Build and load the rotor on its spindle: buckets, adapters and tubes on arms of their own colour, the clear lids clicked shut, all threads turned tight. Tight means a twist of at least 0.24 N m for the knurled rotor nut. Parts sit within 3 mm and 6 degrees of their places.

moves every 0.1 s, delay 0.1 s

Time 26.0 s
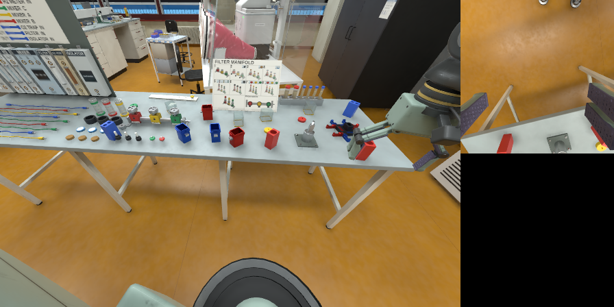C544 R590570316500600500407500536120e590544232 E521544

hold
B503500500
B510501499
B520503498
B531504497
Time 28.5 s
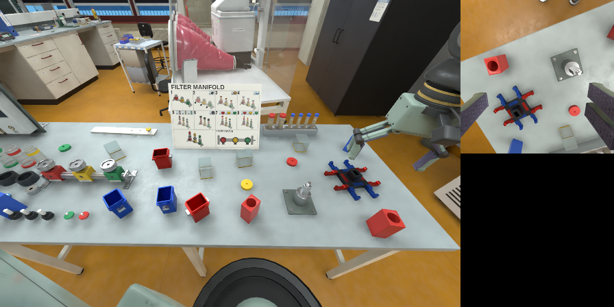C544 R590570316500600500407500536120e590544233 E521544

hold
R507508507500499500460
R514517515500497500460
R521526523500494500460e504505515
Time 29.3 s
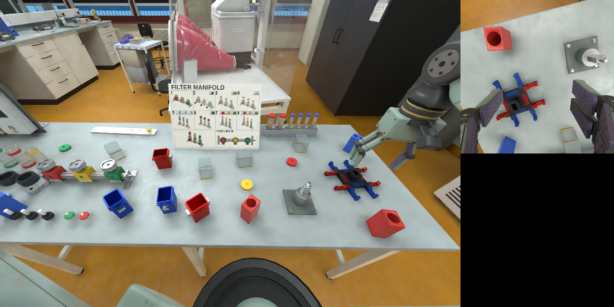C544 R601583327499600499403500524090e593548242 E521544

R529534531501485499500e505519528
R529534531501485499500
R529535531501487499500
R528536529501488499500
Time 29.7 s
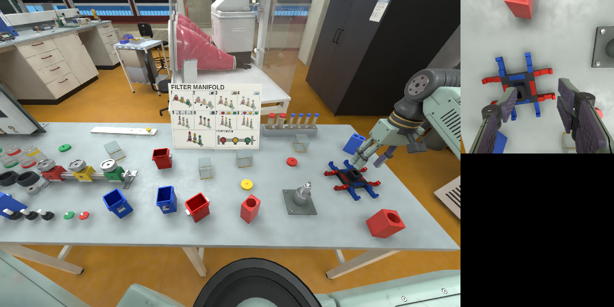C544 R613597341499600499400500503056e595556255 E521544

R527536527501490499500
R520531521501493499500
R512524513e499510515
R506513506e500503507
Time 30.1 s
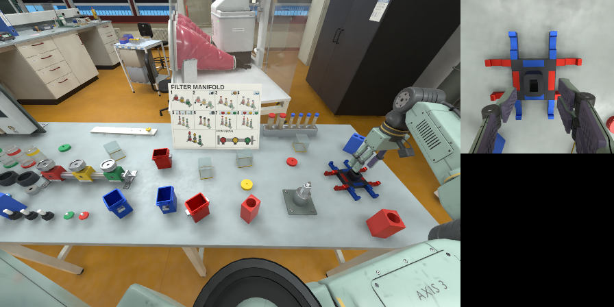C544 R624612351499600499401499489056e595565267 E521544

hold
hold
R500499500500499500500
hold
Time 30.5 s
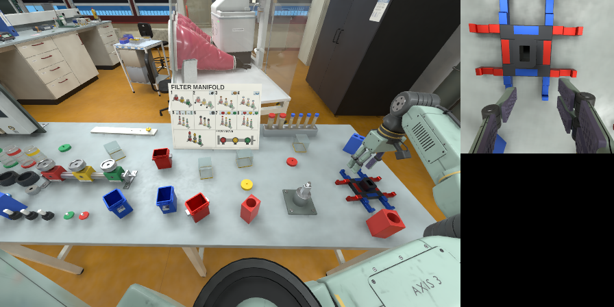C544 R625615353500600500401500488056e594566269 E521544

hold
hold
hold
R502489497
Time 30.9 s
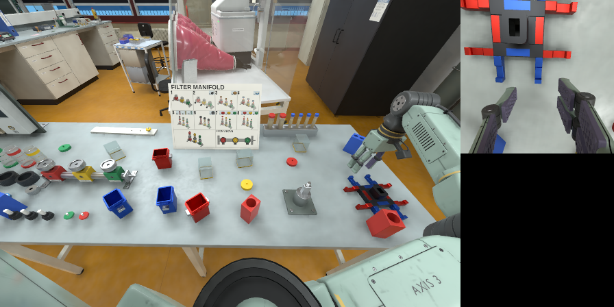C544 R625615353500600500401500487056e594566269 E521544

R505479491500501500500
R512478478
R518487464500502500500
R522500458e506498465
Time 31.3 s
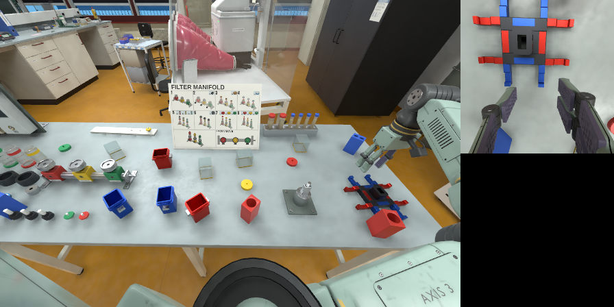C544 R629608346500600500401500488056e595563266 E521544

R520511461500502500500
R513518474
R506520487
R502514496
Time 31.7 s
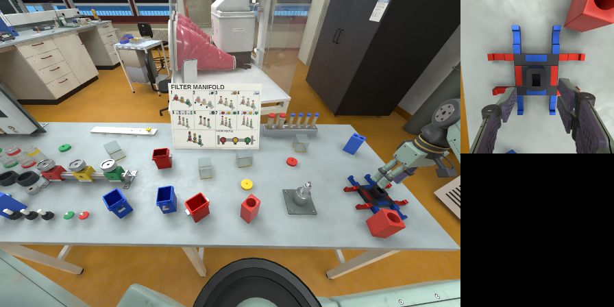C544 R635611334500600500400500490056e597564253 E521544

R501505500
hold
hold
hold
R499508500
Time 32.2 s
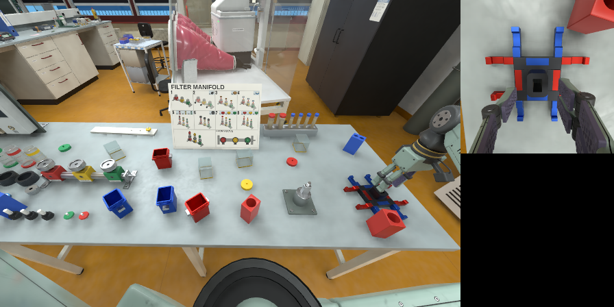C544 R636615332500600500400500490056e597566252 E521544

R499516500
R500522500
R501521500e501507499
R500518500
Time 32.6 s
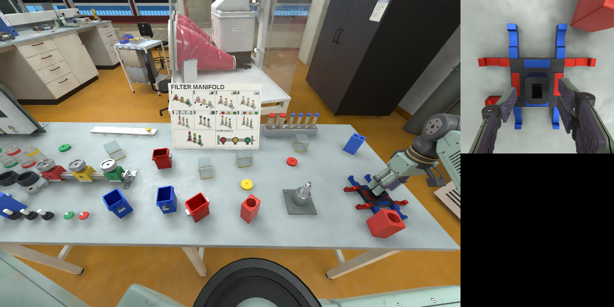C544 R636622332500600500400500490056e598569251 E521544

R500513500
R500508500
hold
hold
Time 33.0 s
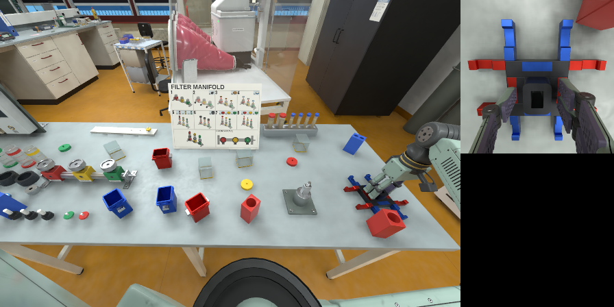C544 R636627333500600500400500490056e598571251 E521544

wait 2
R500500500500500500460
R500500500500500500460
R500500500500500500460
R500500500500500500460
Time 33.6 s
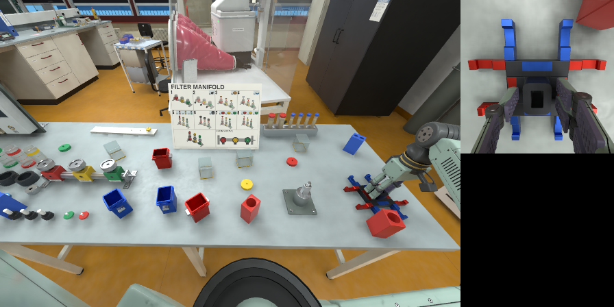C544 R636626333500600500400500490047e598571251 E521544

R500500500500500500460
R500500500500500500465
hold
hold
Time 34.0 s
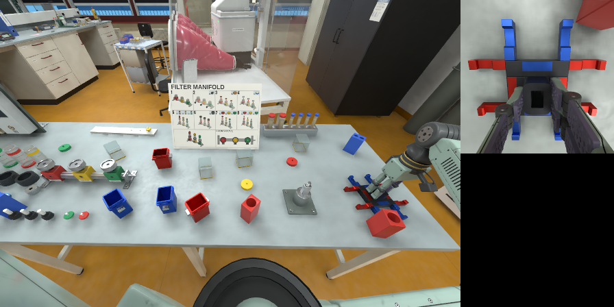C544 R636626333500600500400500490034e598571251 E521544

R500498500
R500490500500499500500
R500478499500497500500
R500461500500492500500
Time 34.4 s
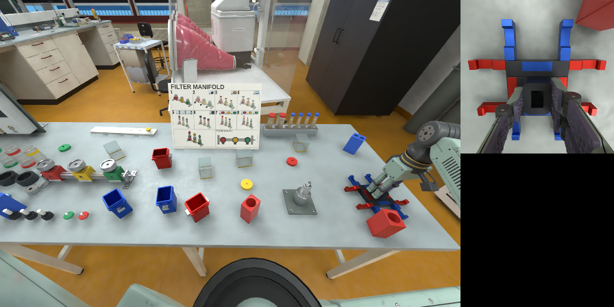C544 R636625332500600500401500489034e598571250 E521544

R499448500500487500500e496474505
R496442500501482500500e496471506
R491444499501478500500e495473502
R478453498500476499500e496478497
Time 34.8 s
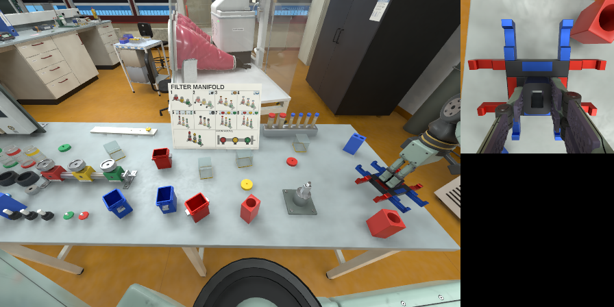C544 R635605332499600500405500469034e597562252 E521544

R465462498500474499500e497483491
R453474497500472500500e497487484
R448484496500471500500e495481481
R445491497500471501500e496486483
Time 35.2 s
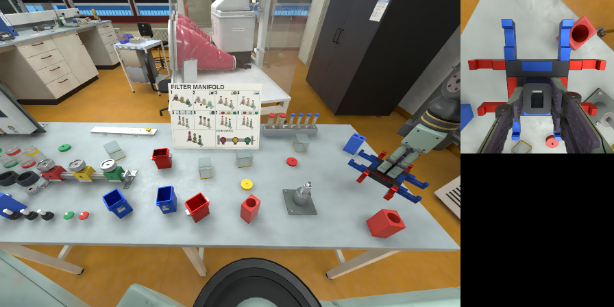C544 R619591331500600500425501434034e595555248 E521544

R446494496499472501500e498494488
R447496496500472501500e499498491
R445496497500472501500e500501495
R446495497500475501500e500501499
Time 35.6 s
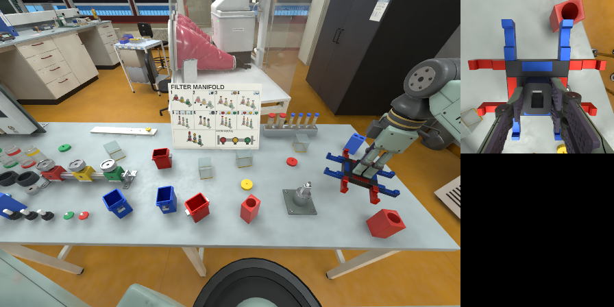C544 R599590330500600500454500411034e594551242 E521544

R444496497500476500500e500500502
R447497496500479500500e500499505
R449499497500482501500e501501507
R461503498500489501500e501501507
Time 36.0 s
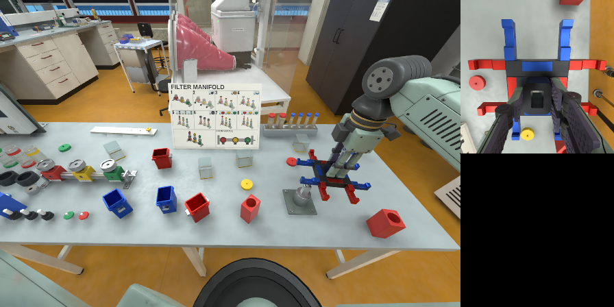C544 R574589328501600500491500400034e594551242 E521544

R475507499500495501500e501502505
R487505499500498501500e500501503
hold
R499498500500500500500
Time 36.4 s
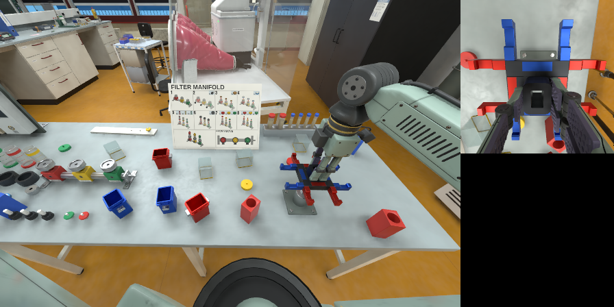C544 R564592327500600500499500400034e594552244 E521544

R500497500
hold
hold
hold
R500504499
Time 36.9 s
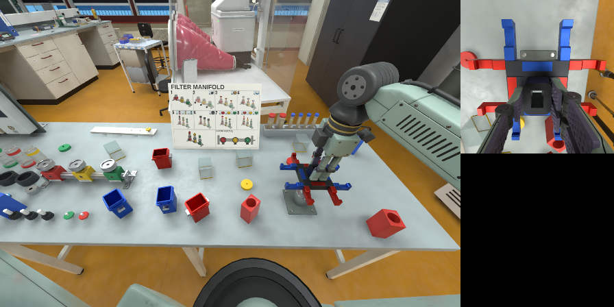C544 R564591327500600500499500400034e594552245 E521544

R499510498499500500500
R499512498
R500511499
R500513500e502506497
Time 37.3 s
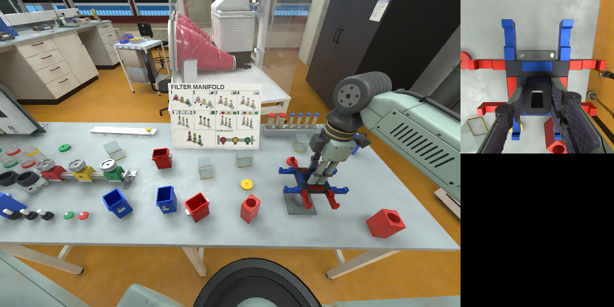C544 R564596327500600499499499400034e595554244 E521544

R500518500e502507497
R500523500e503511498
R499526500e504515498
R500522499e502510499
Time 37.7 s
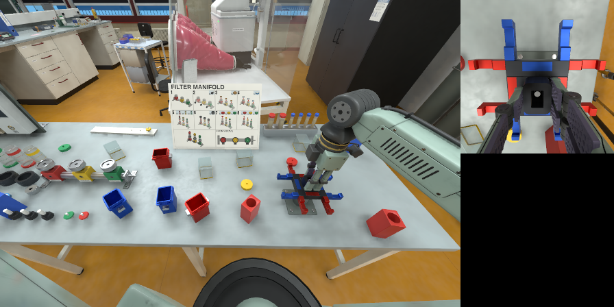C544 R564606327500600499499499400034e596558244 E521544

R500514499e501506499
R499505500e501502498
hold
hold
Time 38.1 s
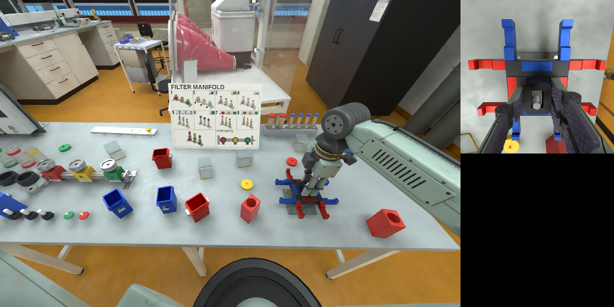C544 R564611327500600499499499400034e597561244 E521544

R500501500500500500514
hold
hold
hold
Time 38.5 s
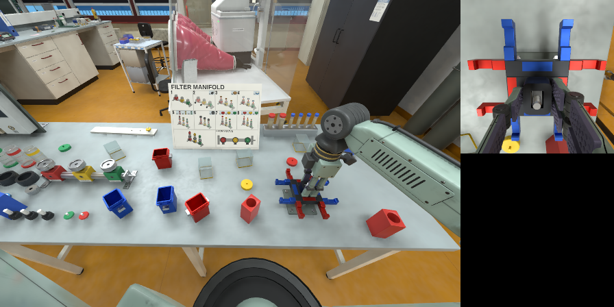C544 R564612327500600499499499400042e597561244 E521544

hold
hold
R500499500
R500493500
R500485500
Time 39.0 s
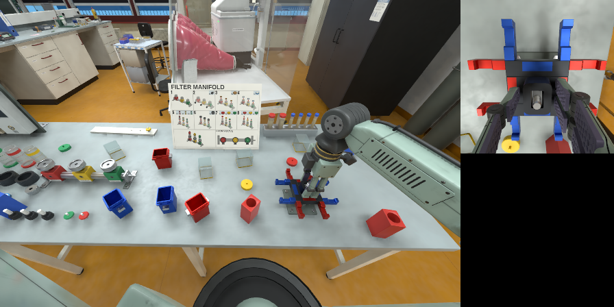C544 R564611327500600499499499400048e597561244 E521544

R500477500
R500473500e497485500
R500475500501500500500
R500481500
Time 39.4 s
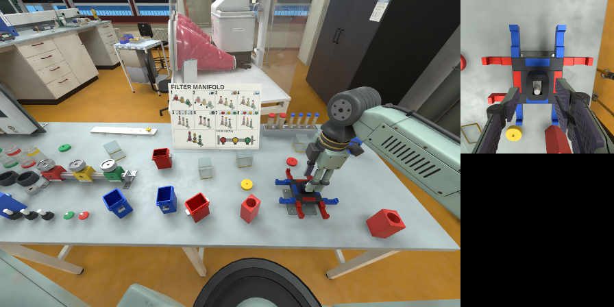C544 R564601327500600500499500400048e596557244 E521544

R500490500
hold
hold
hold
B499504505
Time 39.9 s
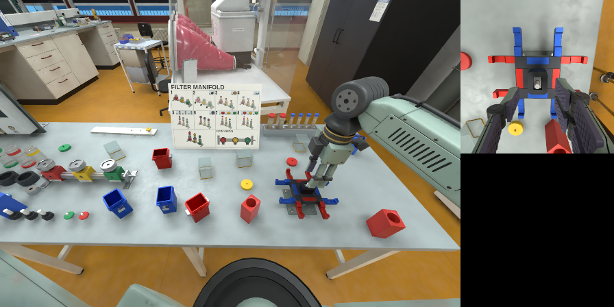C544 R564598327500600500499500400048e595555244 E521544

B497511515
B495519526
R498499500 B493527535
B492533542
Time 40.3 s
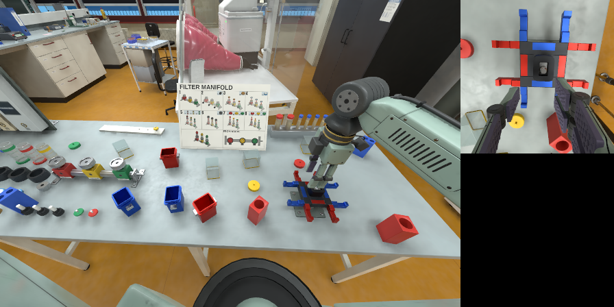C544 R564598327500600500499500400048e595555244 E521544

B491536548
B491538551
B490538551
B491537549
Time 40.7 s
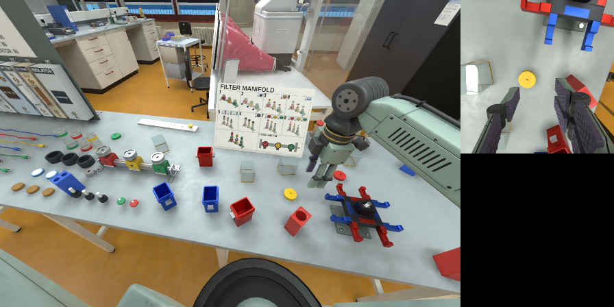C544 R564598327500600500499500400048e595555244 E521544

B491534545
B493529539
B494523531
B496516522
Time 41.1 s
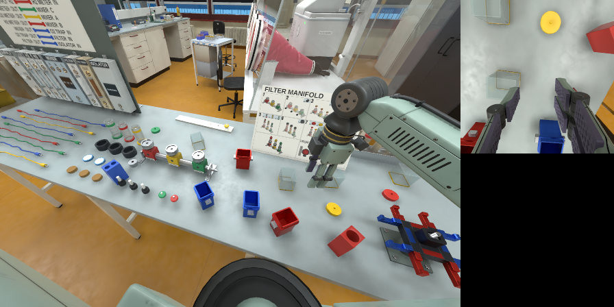C544 R564598327500600500499500400048e593555245 E521544

B498508510
hold
hold
hold
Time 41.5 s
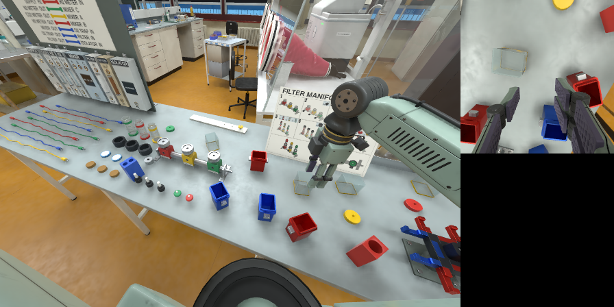C544 R564598327500600500499500400048e595555244 E521544

hold
hold
E488500
E462501
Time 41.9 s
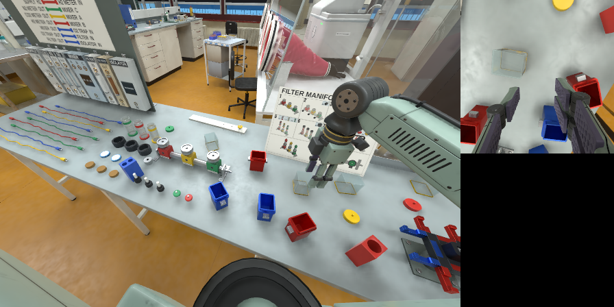C544 R564598327500600500499500400048e595555244 E521544

E428503
E399504
E385505
E389505
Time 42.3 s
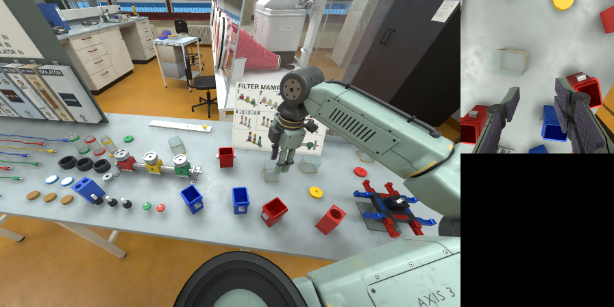C545 R532597341500600500528500404048e587555271 E504545

E413504
hold
hold
hold
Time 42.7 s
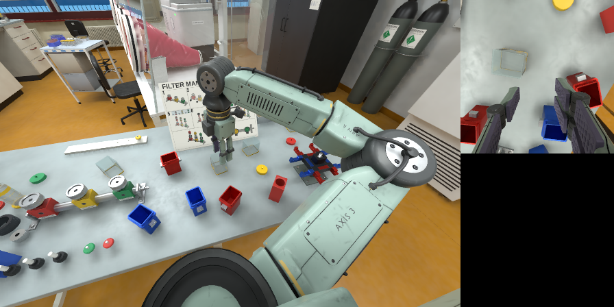C546 R493597345500600500559500419048e568554297 E485546

hold
hold
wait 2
R488500496500503500505
R475500491500506500500
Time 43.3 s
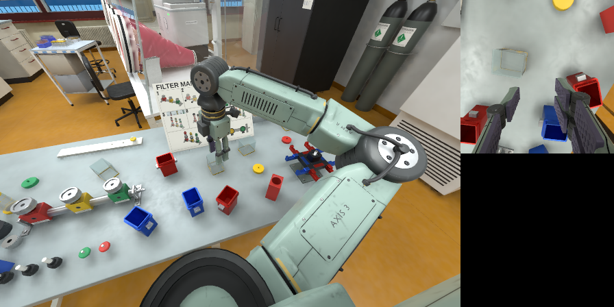C546 R490597345500600500561500421048e566554299 E483546

R461501485500510500500e480486517
R453501482500515500500e474481520
R448501480500519500500e468478522
R448501480500521500500
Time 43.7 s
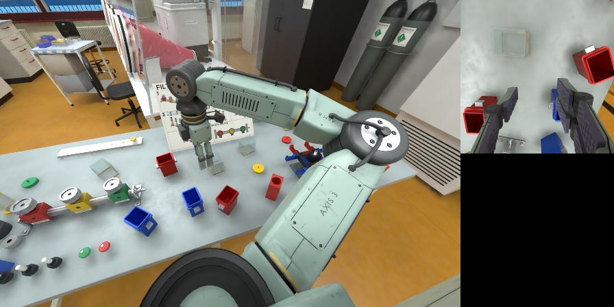C546 R478597340500600500552500414053e558549306 E483546

R448501481500523501500e462493528
R448501481500524501500e460505532
R446501480499526501500e455505531
R448501481499528501500e453503526
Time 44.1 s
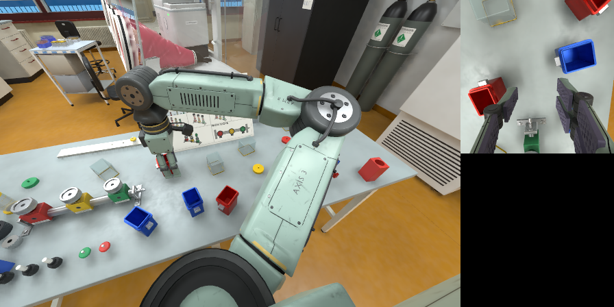C546 R456598332501600501522501402053e542545317 E483546

R447501480500530501500e451500522
R448502481500530501500e449501519
R448501481500530501500e448502516
R448501481500531500500e447498511
